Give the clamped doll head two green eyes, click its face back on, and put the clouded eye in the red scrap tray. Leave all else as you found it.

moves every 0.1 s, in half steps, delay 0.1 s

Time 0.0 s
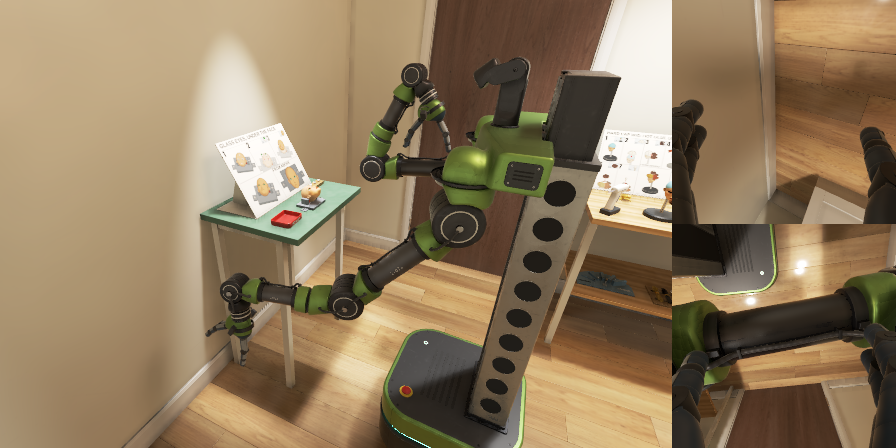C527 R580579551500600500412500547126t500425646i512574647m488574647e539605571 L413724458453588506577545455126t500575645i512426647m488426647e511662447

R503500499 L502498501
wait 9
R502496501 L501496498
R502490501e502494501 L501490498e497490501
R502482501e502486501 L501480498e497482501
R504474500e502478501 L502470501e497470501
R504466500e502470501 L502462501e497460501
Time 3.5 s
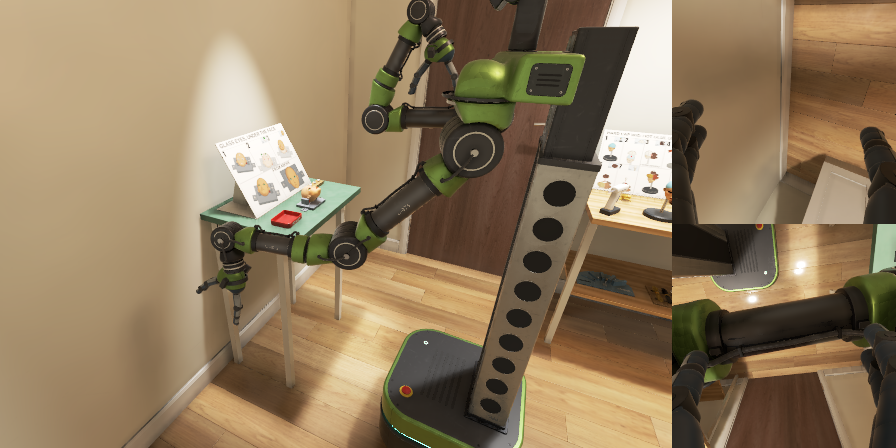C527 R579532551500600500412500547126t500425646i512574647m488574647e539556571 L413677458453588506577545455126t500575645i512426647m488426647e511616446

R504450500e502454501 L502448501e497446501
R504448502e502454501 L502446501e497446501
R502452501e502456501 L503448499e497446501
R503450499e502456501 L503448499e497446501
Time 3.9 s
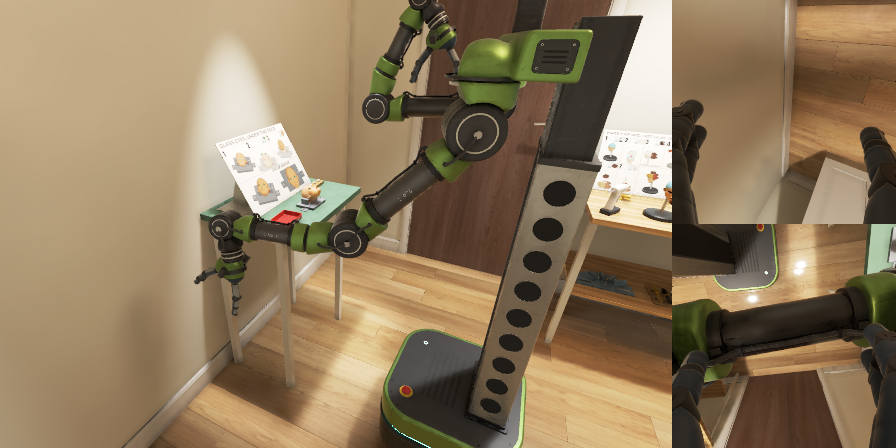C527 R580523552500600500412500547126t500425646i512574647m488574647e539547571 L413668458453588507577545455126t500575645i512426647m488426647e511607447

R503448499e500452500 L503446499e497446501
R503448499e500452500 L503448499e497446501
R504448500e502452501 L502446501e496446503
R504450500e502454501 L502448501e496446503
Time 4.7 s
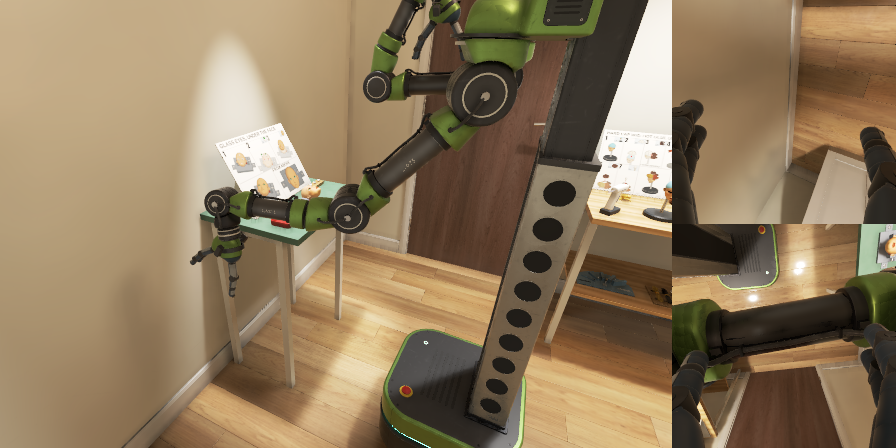C527 R579506552500600500412500547126t500425646i512574647m488574647e539530571 L413651458453588506577545455126t500575645i512426647m488426647e511589447

R504460500e503464499 L503458499e495446502
R504468500e503472499 L502466501e495452502
R503478499 L502476501e495466502
R503486499 L502486501e496482503
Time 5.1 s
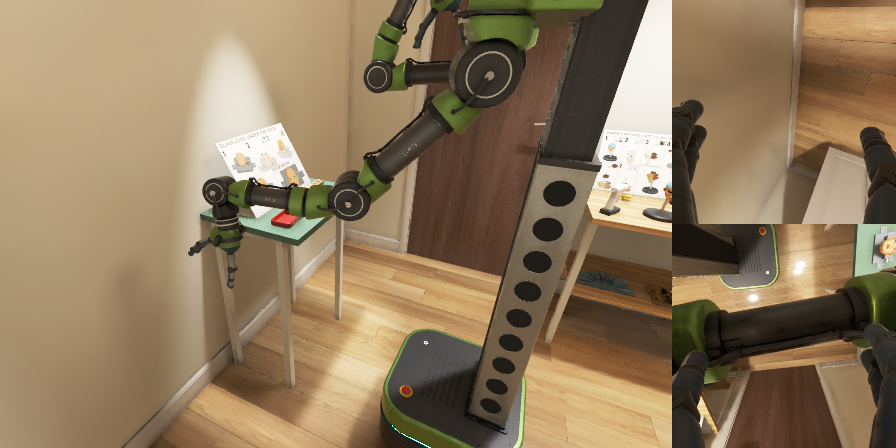C527 R580499551500600500412500547126t500425646i512574647m488574647e539524571 L413644458453588506577545455126t500575645i512426647m488426647e511582447

Le497492501
hold
hold
hold
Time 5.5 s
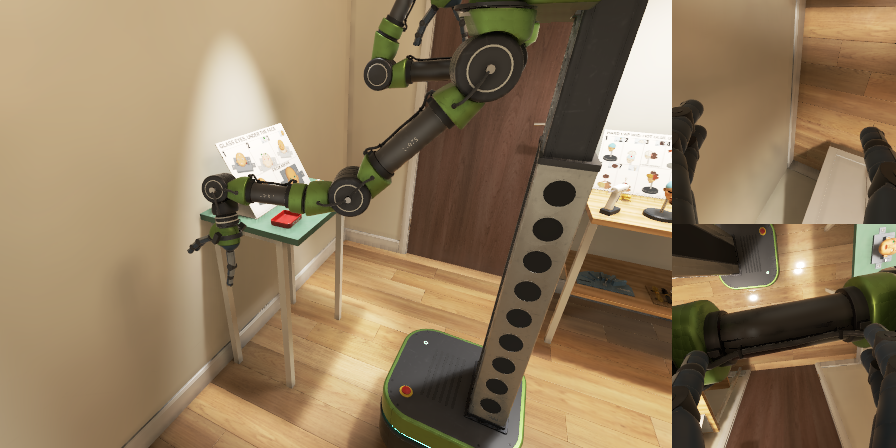C527 R579498551500600500412500547126t500425646i512574647m488574647e539523571 L413643458453588507577545455126t500575645i512426647m488426647e511581447

B502499499
B509497495
R503500504 B519493490
B529489485
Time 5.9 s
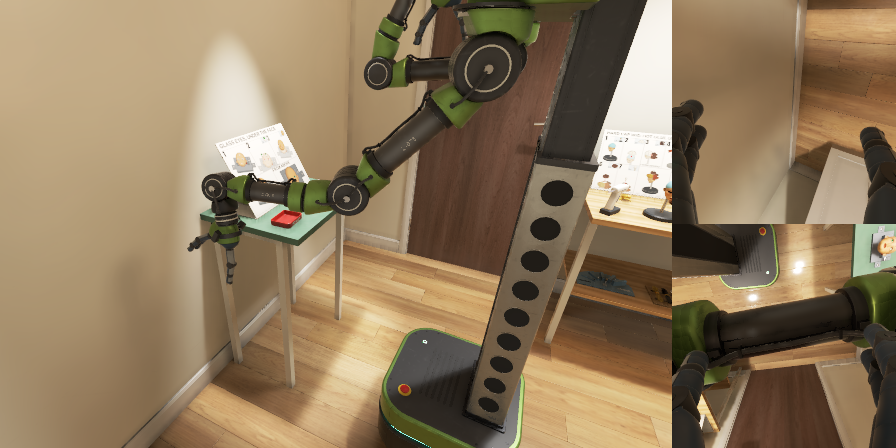C527 R578498555500600500413500548126t500425646i512574647m488574647e538524575 L409643465453588508576545453126t500575645i512426647m488426647e507581451

B538485480
B543483477
B545482476
B543483477
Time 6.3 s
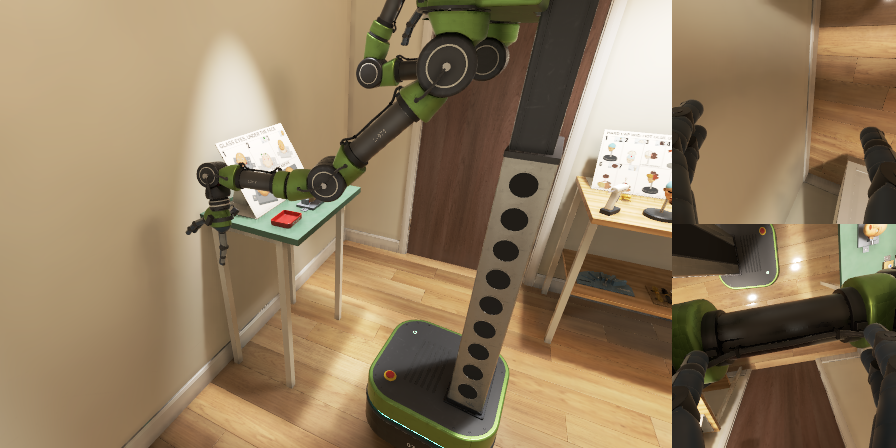C527 R570499573501600500416501554126t500425646i512574647m488574647e533524595 L397644493454588510573544448126t500575645i512426647m488426647e494581474

B538485480
B530488484
B521492488
B510497494
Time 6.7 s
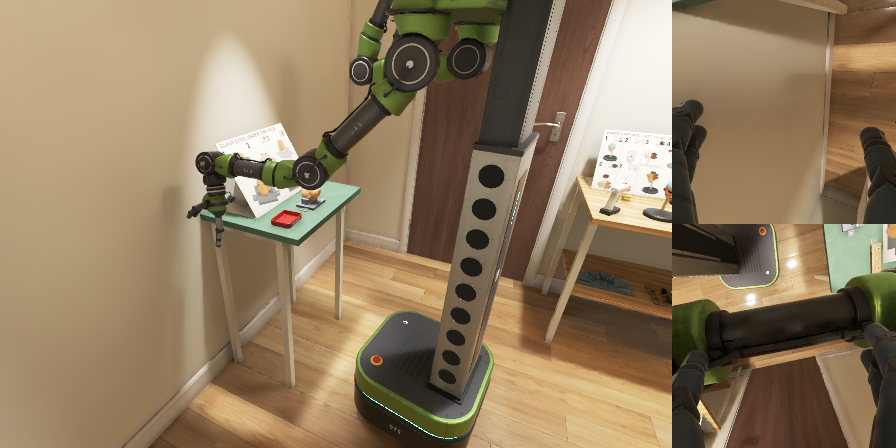C527 R566499587500600500419500558126t500425646i512574647m488574647e529523610 L388643515454588512571544445126t500575645i512426647m488426647e485581491

hold
hold
hold
hold
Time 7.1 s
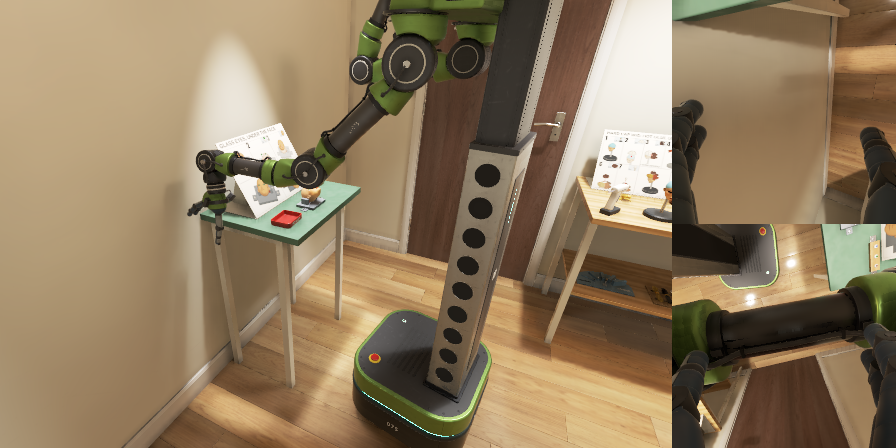C527 R567498585500600500419500558126t500425646i512574647m488574647e529523611 L389643515454588513570545445126t500575645i512426647m488426647e484581491

L500500504
hold
hold
hold
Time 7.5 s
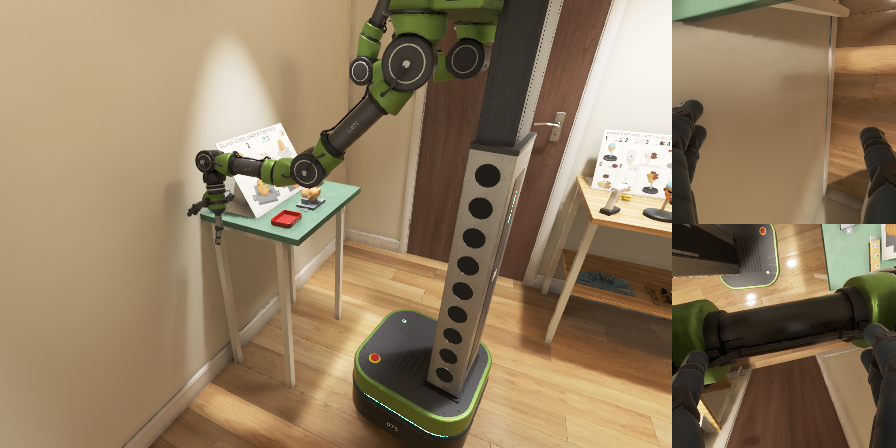C527 R566498587500600500419500558126t500425646i512574647m488574647e529523611 L388643516454588513570545445126t500575645i512426647m488426647e484581492

R505498496
hold
hold
hold
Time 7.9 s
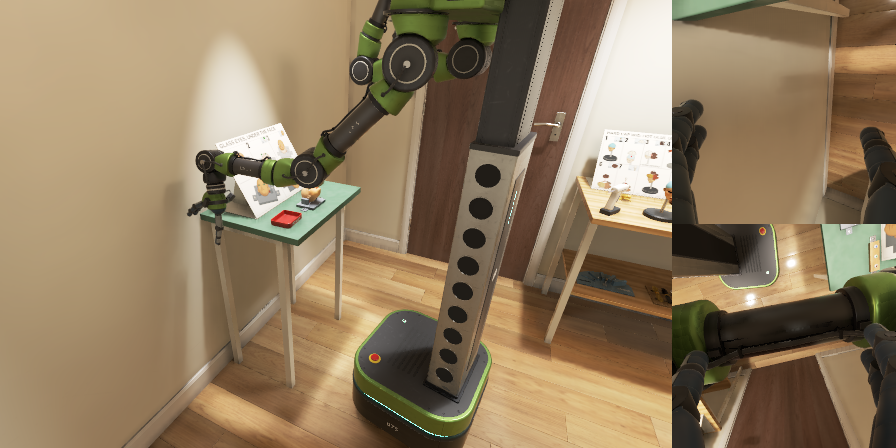C527 R566498586500600500419500558126t500425646i512574647m488574647e529523611 L388643516454588513570545445126t500575645i512426647m488426647e484581491

R501500498496502498500 L504496500
R500500496491504495500 L505496498500504500500
R492500493484508491500 L508494498499506502500
R485502494476512485500 L508494498499510502500
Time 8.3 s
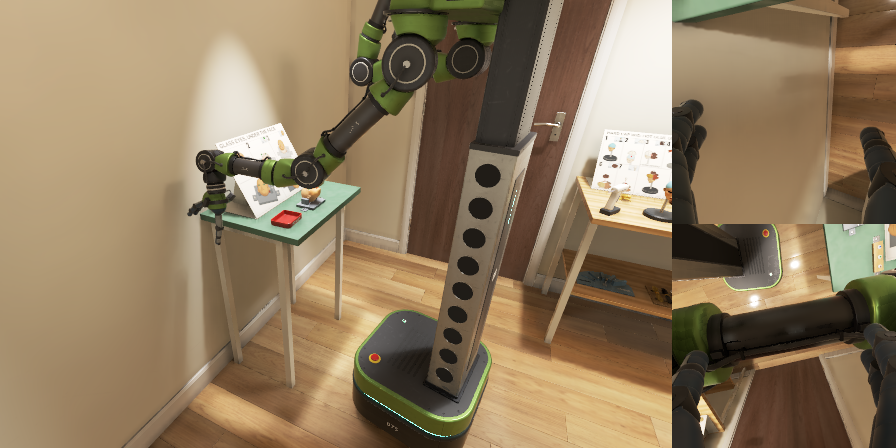C527 R565498585504600494421507560126t500425646i512574647m488574647e530525612 L389643515454588514569545443126t500575645i512426647m488426647e485582491

R472504494466516479500 L513492498499514502500
R459506496454522475500 L513490498501518503500
R444510499446528470500 L518490496501522503500
R431514501438534468500 L522488496501526503500
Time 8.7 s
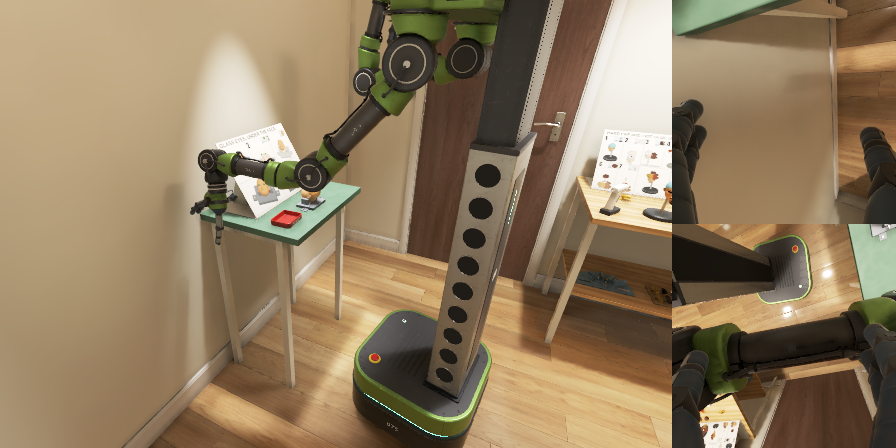C527 R559499584515594470430532564126t500425646i512574647m488574647e535538614 L391642515455587518563546437126t500575645i512426647m488426647e488584490

R419520506433538468500 L525486495498528504500
R410528510430542469500 L527484496498530504500
R402536517431546472500 L530484496498532504500
R393544521430548474500 L532484495500534504500
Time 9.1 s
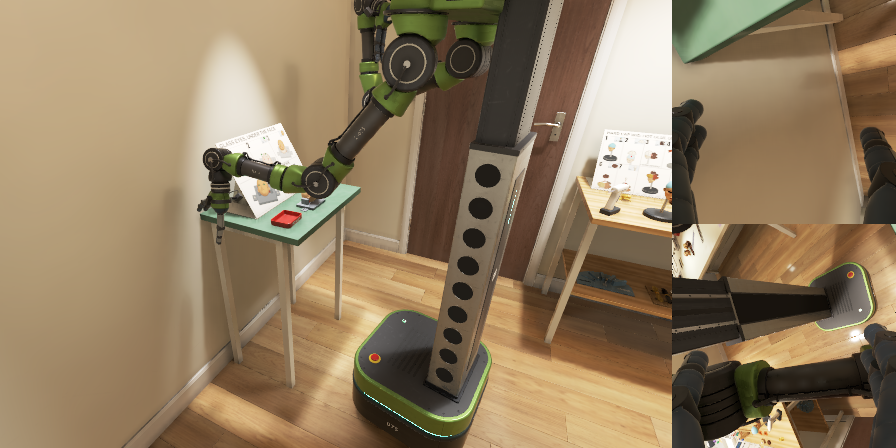C527 R541504585519566427459573555126t500425646i512574647m488574647e546557615 L396639515457587526548546425126t500575645i512426647m488426647e493589488

R387552523431550476500 L537482495500536504500
R384560526432552479500 L540480494498538504500
R379570526434556483500 L542478493498542504500
R375576525438558485500 L547480494498544504500
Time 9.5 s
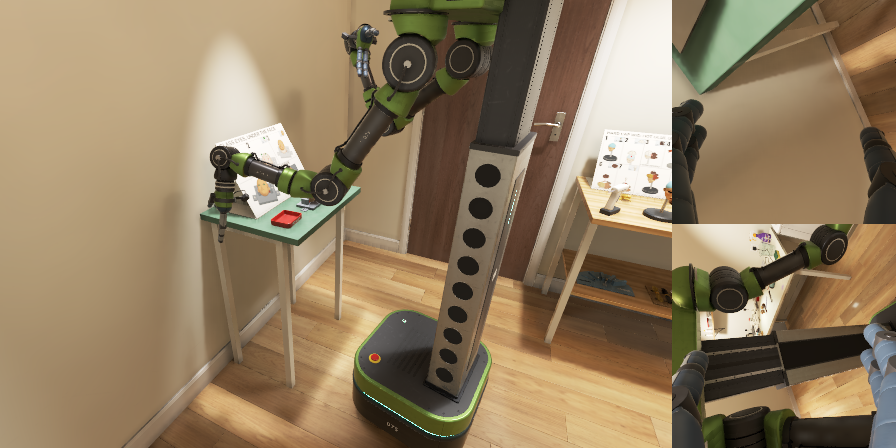C527 R519514589499529404484595529126t500425646i512574647m488574647e558576609 L402636514463586536527547416126t500575645i512426647m488426647e500593485

R372580522440560485500 L549478494498546504500
R371580519443564487500 L552476496497548505500
R371578516447566489500 L556476497495550504500
R370572514450570491500 L560476498494554506500
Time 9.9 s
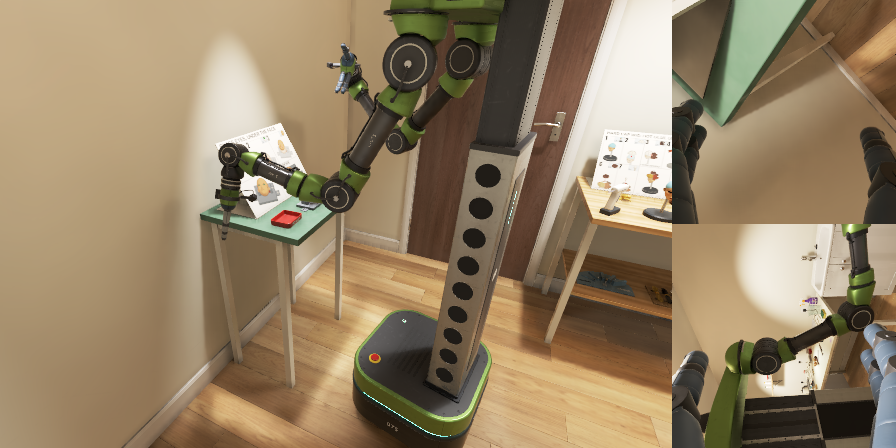C527 R496527592464497407497600498126t500425646i512574647m488574647e569589597 L412632514472586543500545411126t500575645i512426647m488426647e507597483

R372564513455572491500 L562474499493556505500
R375556512457574491500 L563474502492558507500
R382546516461576488500 L563476505490558506500
R387540520465578485500 L565478506489560508500
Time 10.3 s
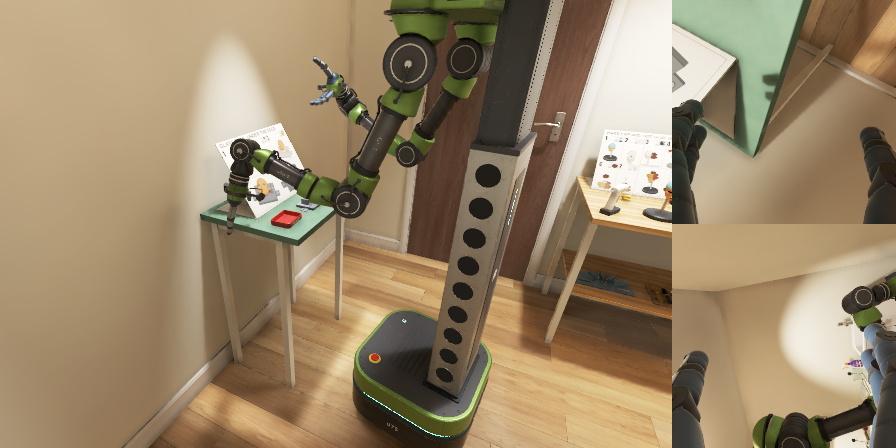C527 R475535595432481429497597476126t500425646i512574647m488574647e577597584 L421628514483587546471541413126t500575645i512426647m488426647e515600481

R395536525468578480500 L564478508487560507500
R403538527469576474500 L565478510486560508500
R418546526471570466500 L560480512486556508500
R430556524473562458500 L557482513485552508500
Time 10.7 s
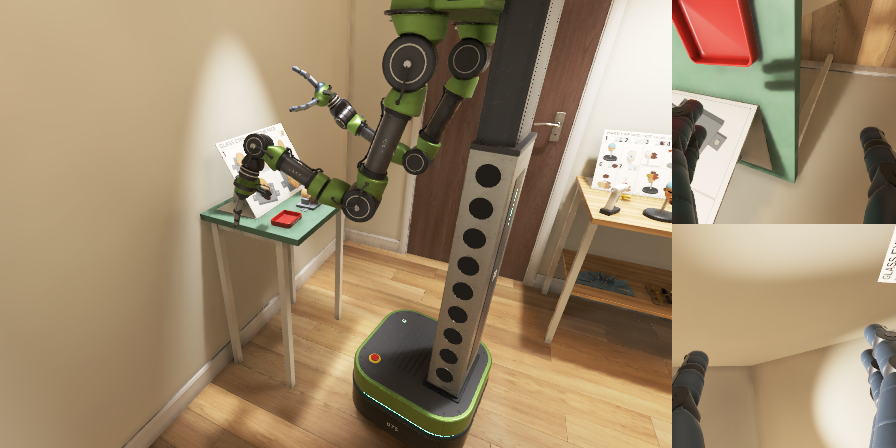C527 R457543601406483470497591460126t500425646i512574647m488574647e581600575 L433625516495590543440532426126t500575645i512426647m488426647e522602480

R441574511476552448500 L552484512485550508500
R450592500479546438500 L550484516482550508500
R465608488481540430500 L550484516482550508500
R479622475486532422500 L550484516482548508500
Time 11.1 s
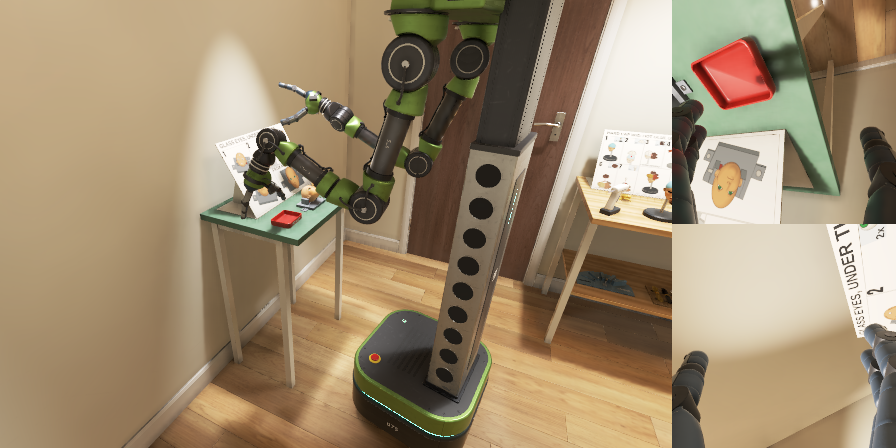C527 R447559603401515499513584447126t500425646i512574647m488574647e580600571 L442622518502594533419521445126t500575645i512426647m488426647e527603479

R499634461491522416500 L549484515482546508500
R515638447494510410500 L546486516482544508500
R535634439497502410500 L542486516480542507500
R551628435499494409500 L542488516480540507500
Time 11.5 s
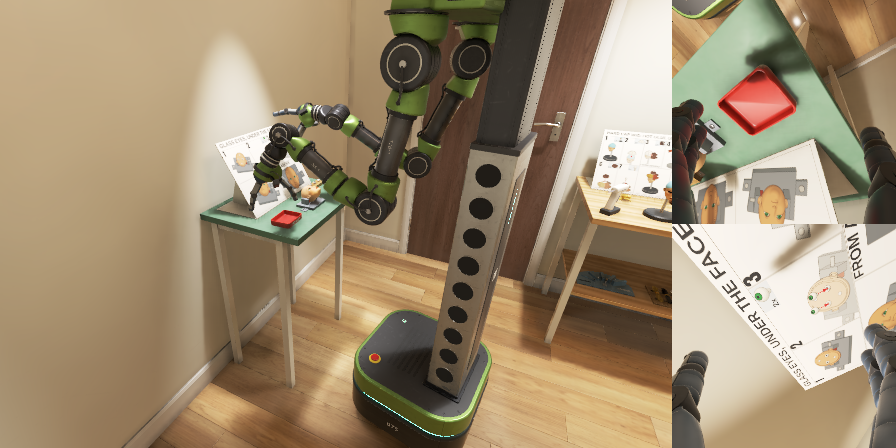C527 R450587594426567506551562441126t500425646i512574647m488574647e577600568 L450620521505598519405511470126t500575645i512426647m488426647e531604479

R568618434501490410500 L540486515482536508500
R581606439500486411500 L538486514482534508500
R587586445501482419500 L534486514484532509500
R586566451499480427500 L530488512485528508500
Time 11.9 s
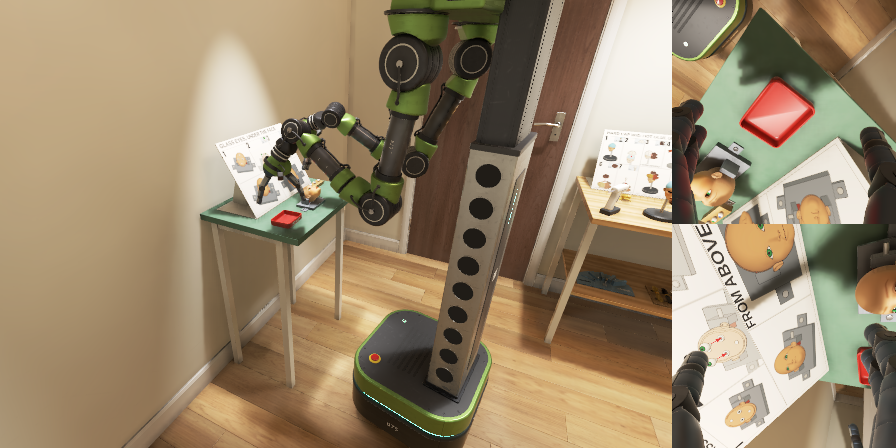C527 R462604585463593503578533446126t500425646i512574647m488574647e573598566 L456618523503600508401504487126t500575645i512426647m488426647e534604479

R576548461499482438500 L525490509488522505500
R565534469499484452500 L521492507489518503500
R548522478499488463500 L515494506492512502500
R534514487498492474500 L512494504495508502500
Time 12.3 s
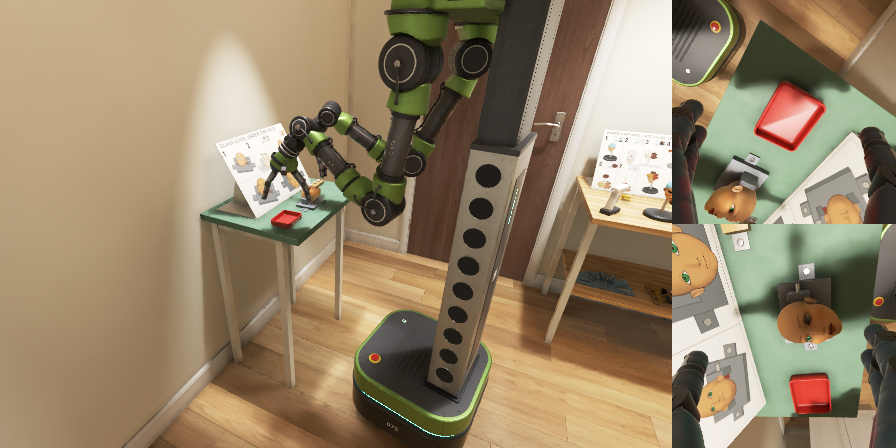C527 R475612578495600501589504456126t500425646i512574647m488574647e570597565 L459617524501600501400501500126t500575645i512426647m488426647e536605479

R522506494
R511502497499498493500 L504498500499502502500
hold
hold
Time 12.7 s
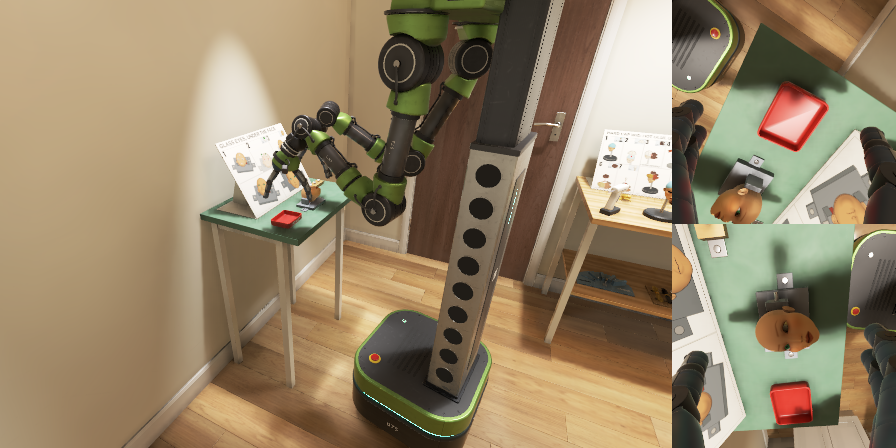C527 R477613578500600500590500457126t500425646i512574647m488574647e569597565 L460616524500600500400500501126t500575645i512426647m488426647e536605479

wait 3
R504498500 L504498500
hold
hold
L503498499
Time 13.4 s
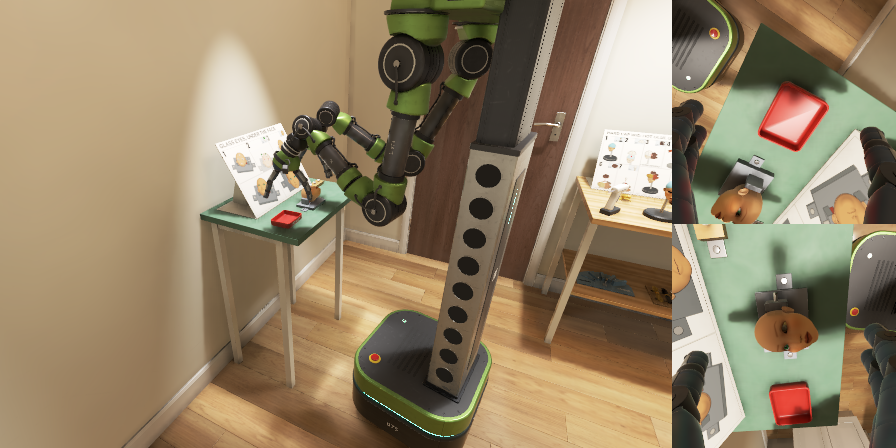C527 R477613578500600500590500457126t500425646i512574647m488574647e570597565 L460616524500600500400500501126t500575645i512426647m488426647e536605478

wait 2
R499512497t500505500i500495500m500495500
R498528492t500512500i500488500m500488500
R496552486499500502500t500512500
R495566484t500511499i500490499m500490499
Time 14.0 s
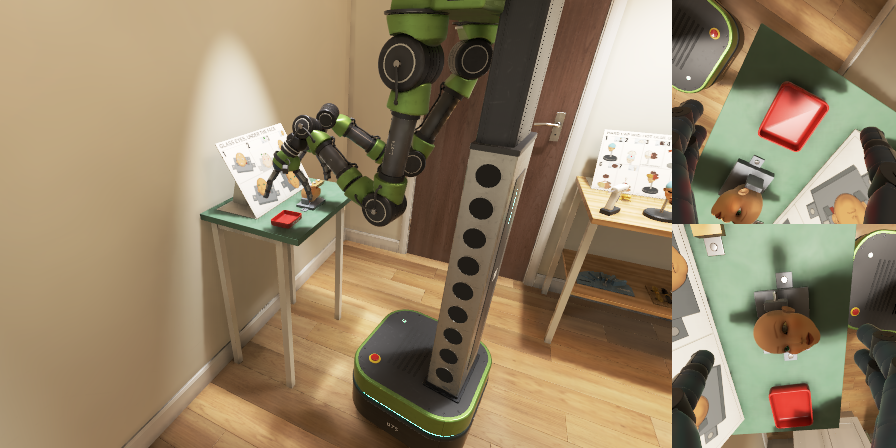C527 R476619576500600500590500457109t500437646i512562647m488562647e571597564 L460616524500600500400500501126t500575645i512426647m488426647e536605478

R498568487t500505501i500497501m500497501
R499558490t500502500i500498500m500498500
R500546496t500506501i500495501m500495501
R501538498t500515501i500488501m500488501
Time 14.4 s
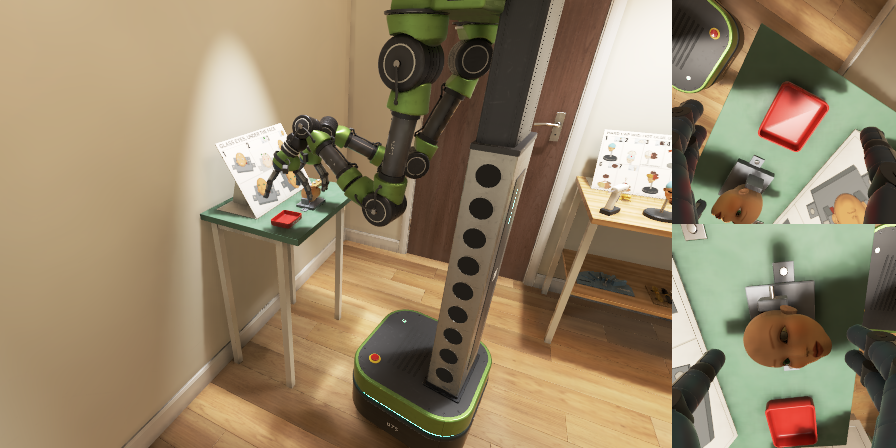C527 R476628575500600500590500457101t500441646i512559647m488559647e574599563 L460616524500600500400500501126t500575645i512426647m488426647e536605478

R503522499t500501500i500500499m500500499
R503510499t500495499i500503499m500503499
hold
Rt500502499i500497500m500497500
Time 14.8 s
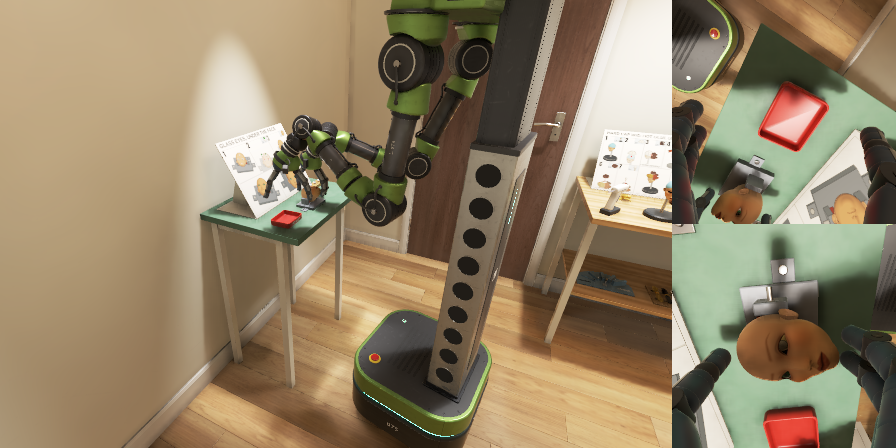C527 R476631575500600500590500457099t500442646i512557647m488557647e575599563 L460616524500600500400500501126t500575645i512426647m488426647e536605478

Rt500510500i500489500m500489500
Rt500511500i500488500m500488500
Rt500511500i500489500m500489500
Rt500511500i500488500m500488500
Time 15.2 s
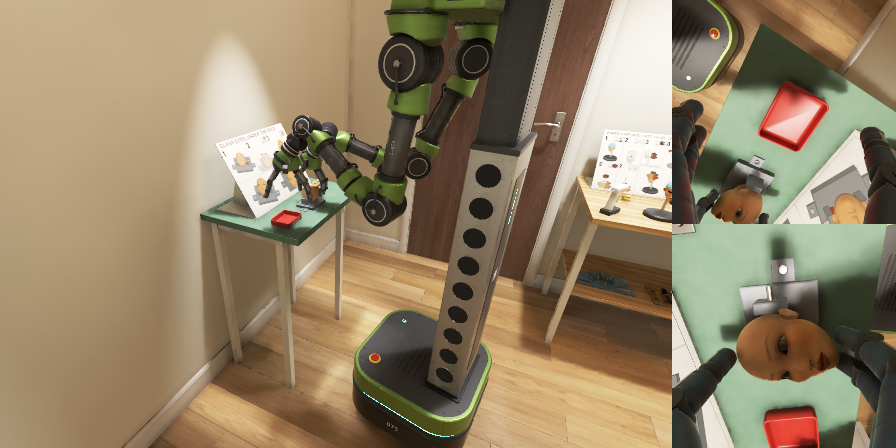C527 R476631575500600500590500457076t500453646i512545647m488545647e575599563 L460616524500600500400500501126t500575645i512426647m488426647e536605478

Rt500499500i500488500m500488500
Rt500504500i500497500m500497500
Rt500515498i500491499m500491499
Rt500526496i500485498m500485498
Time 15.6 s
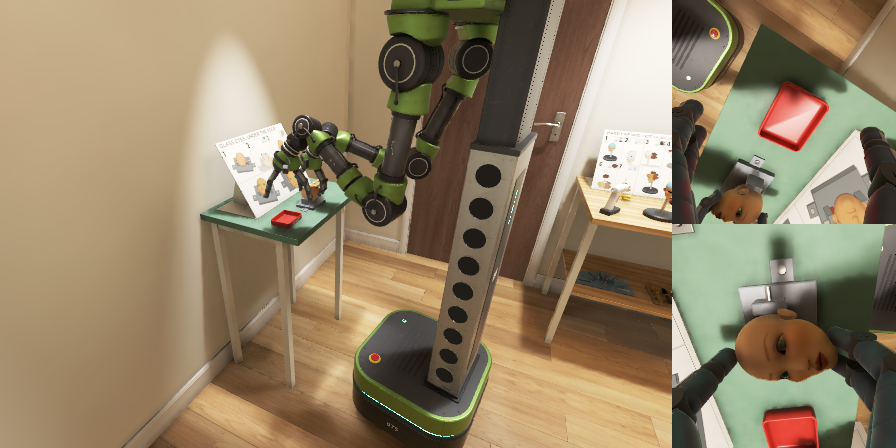C527 R476631575499600500590500457073t500454645i512544647m488543647e575599563 L460616524500600500400500501126t500575645i512426647m488426647e536605478

Rt500527496i500482498m500482498
Rt500527495i500479497m500480497
Ri500478497m500479497
Rt500526496
hold
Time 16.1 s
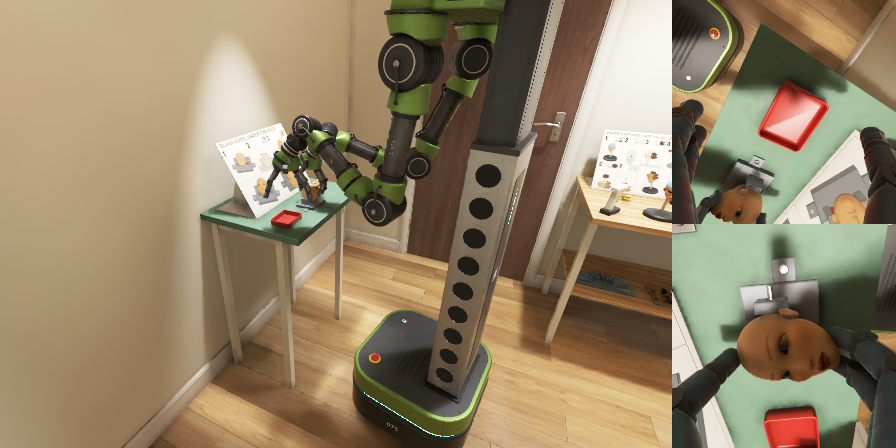C527 R476631575499600500590501457071t500455645i512544647m488543647e575599563 L460616524500600500400500501126t500575645i512426647m488426647e536605478

hold
R502492501 Lt500491500i500509500m500509500
R502484501 Lt500488500i500512500m500512500
R502474501 Lt500489500i500511500m500511500
R504466502 Lt500489499i500511499m500511499
R510454510500504500500 Lt500489500i500511500m500511500
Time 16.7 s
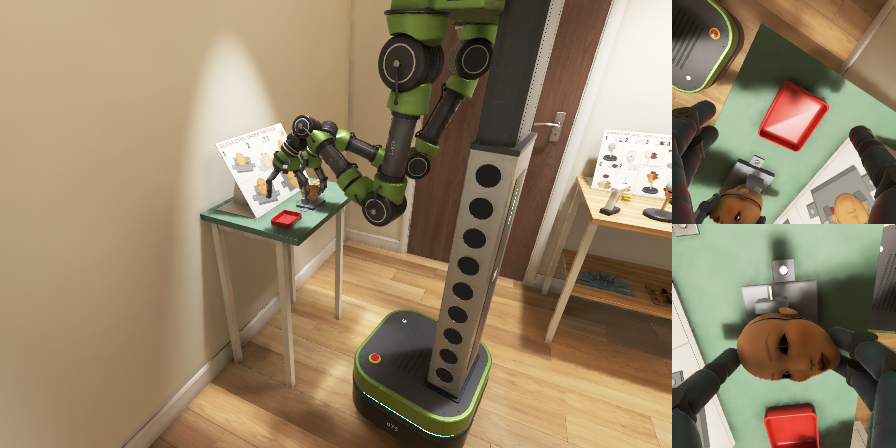C527 R476629575499600500590500457071t500455645i512544647m488543647e574599563 L460616524500600500400500501107t500563646i512438647m488438647e536605478

R522448523500508500500 L502498501t500489500i500511500m500511500
R542460552500516500500 L505496512500504500500t500488500i500512500m500512500
R564478580499526497500 L511496526500508500500t500488497i500512496m500512496
R578498599499532497500 L519496553500514500500t500489493i500512492m500512492
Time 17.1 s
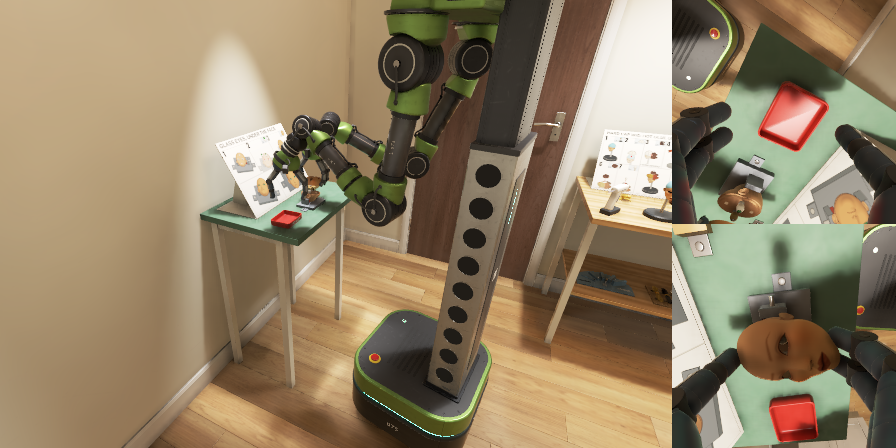C527 R480621580499600500587501451071t500455645i512544647m488543647e576599565 L460616525500600500400500502079t500549646i512452647m488452647e536605479

R584508605501534498500 L524494577500520500500t500487486i500513485m500513485
R582520601500532500500 L529494593500524500500t500488486i500512487m500512487
R577530597500532500500 L532494601500526500500t500489491i500510492m500510492
R576540591501530498500 L532492604502526501500t500489496i500510497m500510497
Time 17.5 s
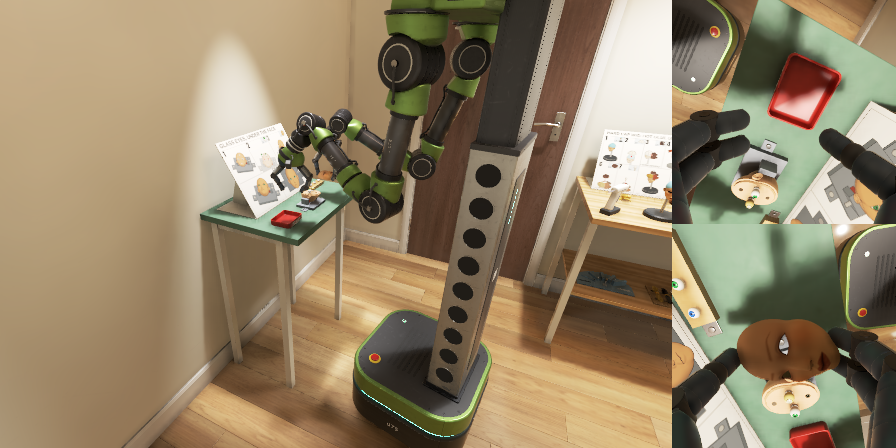C527 R494623599500600499576500435071t500455645i512544647m488543647e585602568 L464616539500600499401500514046t500533632i512469632m488469632e533604484

R572546589501530498500 L532492604503528499500t500490499i500512500m500512500
R570548586503528499500 L532492604503528499500t500496500i500502500m500502500
R565548578502526501500 L532494604503528499500t500494497i500504498m500504498
R552538560502520501500 L533500602502528501500t500496500i500504500m500504500
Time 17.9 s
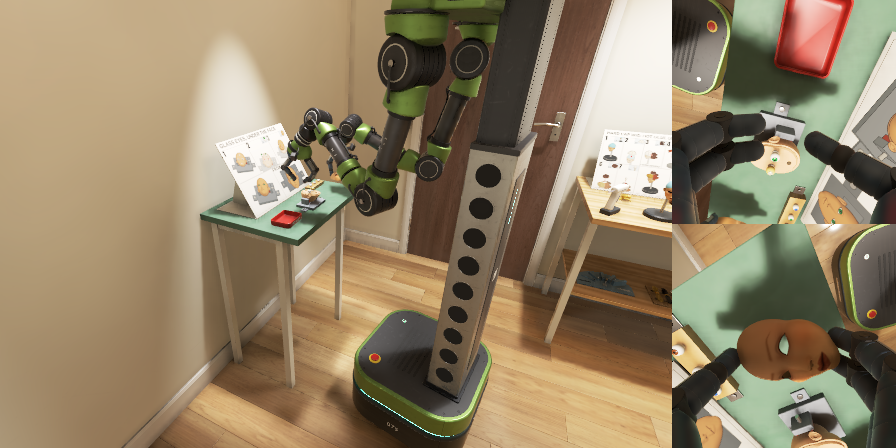C527 R507632616500600499562499421071t500455645i512544647m488543647e593604569 L470614560500600500405500532028t500523629i512478631m488478631e530602493

R535526540500514500500 L533506595500526500500t500495500i500505500m500505500
R518512521501508498500 L530516582500518500500t500497501i500504501m500504501
L526522569t500494497i500504498m500504498
L522526551t500499500i500501500m500501500
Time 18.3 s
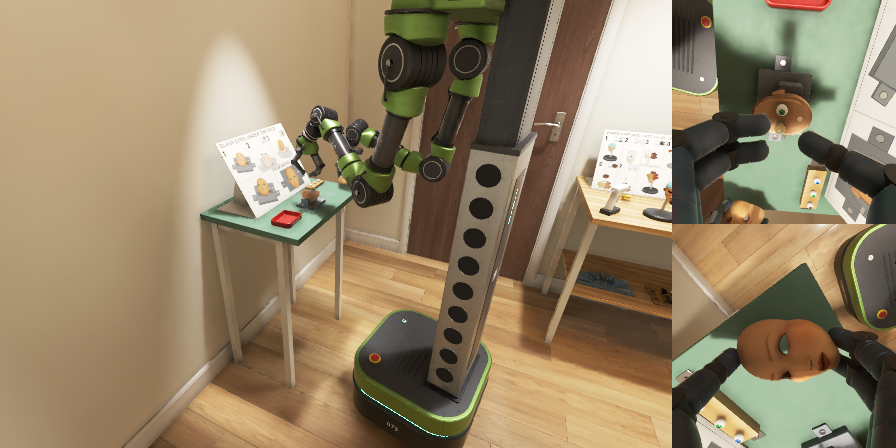C527 R512636621500600499556499417071t500455645i512544647m488543647e595604569 L475616574500600499410500543019t500518629i512483631m488483631e529600500

L518522535
R502498496 L511514517
hold
hold
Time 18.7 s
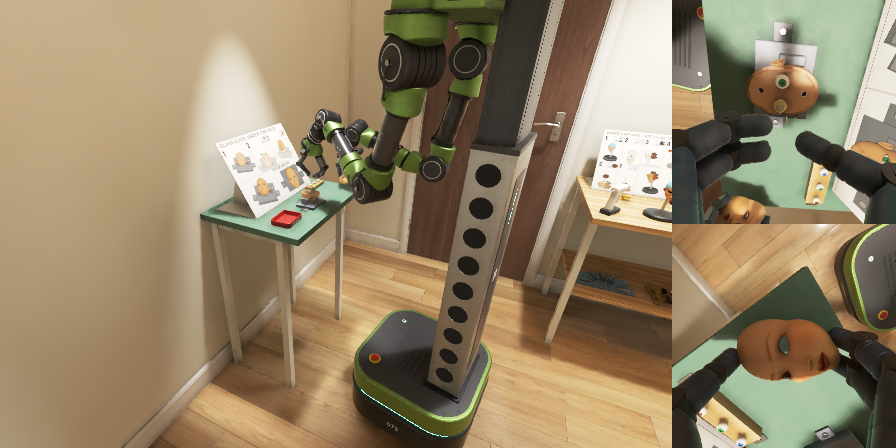C527 R512636622501600500556499417071t500455645i512544647m488543647e595604569 L477620580500600499410500543017t500518629i512483631m488483631e529599502

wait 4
L499498497
hold
hold
hold
L502510496
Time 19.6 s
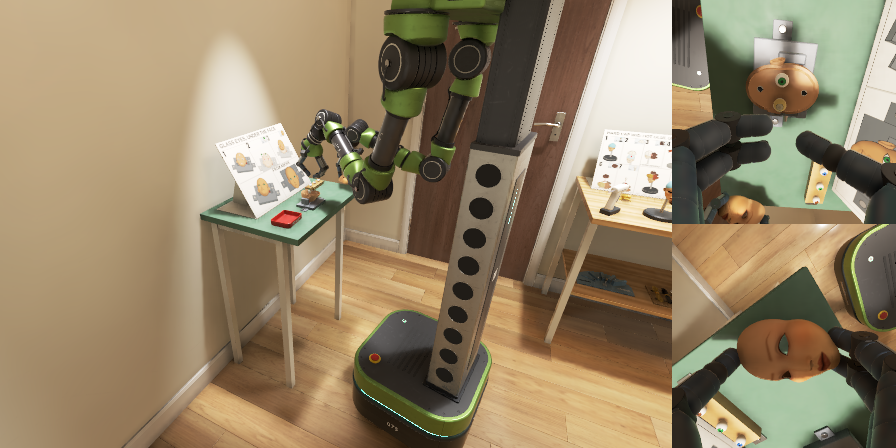C527 R512636621501600500556499417071t500455645i512544647m488543647e595604569 L477620580500600500410500543017t500518629i512483631m488483631e529599502

L502522496
L504540497
L503552499502500501500
L503552499
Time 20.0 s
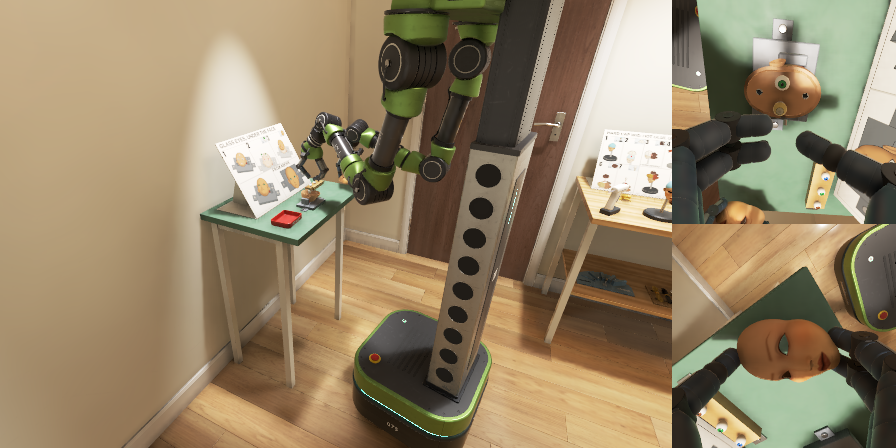C527 R512636621501600500556499417071t500455645i512544647m488543647e595604569 L477626580500600500410500543017t500518629i512483631m488483631e530600500

L501544498
L501532498
L501526498
hold
